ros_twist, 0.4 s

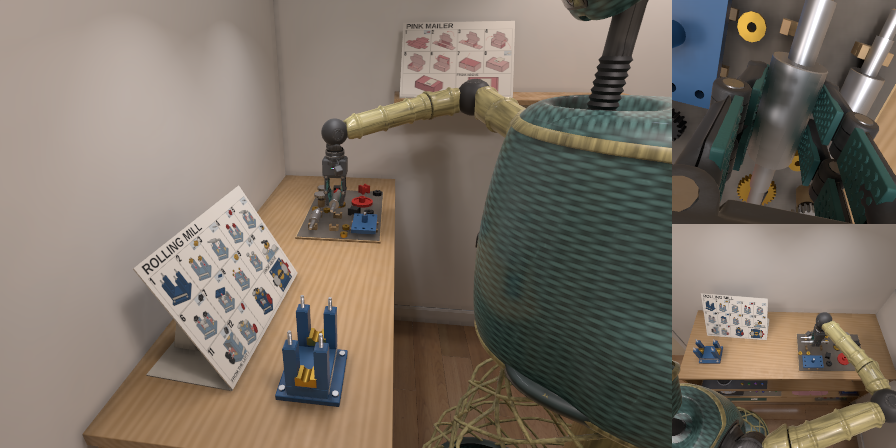R 752 -270 111, 0 0 -100, 90 43 0, 33. Base. Camera 49 771 624, 50 -75 -44, -83 -56 -1

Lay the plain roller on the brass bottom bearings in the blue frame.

twist: {linear: {x: -0.104, y: 0.180, z: 0.042}, angular: {x: 0.01, y: 0.00, z: 0.00}}
gripper: {position: 0.023}
cmd_vel: {linear: {x: 0.000, y: 0.000}, angular: {z: 0.000}}
